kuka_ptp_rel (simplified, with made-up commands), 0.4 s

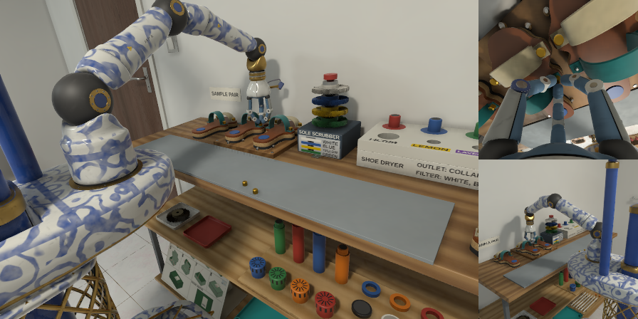R joints -14 57 -25 64 23 63 139, 657 14 73, 0 0 -100, -87 -50 0, 7, tips 0 -12 145, 11 6 145, -9 5 146. Torso joints 542. Base. Camera -159 -640 370, 66 64 -40, 66 -74 -10

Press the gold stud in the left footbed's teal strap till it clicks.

PTP_REL {A1 0.45, A2 -6.46, A3 0.41, A4 7.83, A5 -1.90, A6 -1.60, A7 -7.82}
GRIP(24.3)
SET_thumb({thumb_x 0.0, thumb_y -9.4, thumb_z 1.2})
SET_index({index_x 7.5, index_y 4.1, index_z 1.5})
SET_middle({middle_x -10.7, middle_y 6.1, middle_z 1.0})
